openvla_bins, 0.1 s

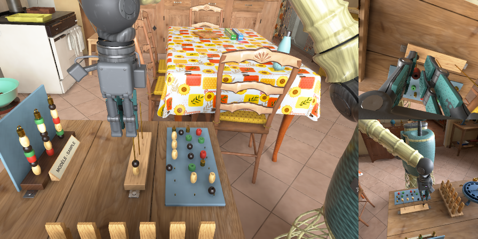R -115 12 478, -4 84 54, -3 -55 84, 17. Camera 427, 4 -84 -54

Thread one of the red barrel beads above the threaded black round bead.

128 138 134 128 128 128 25
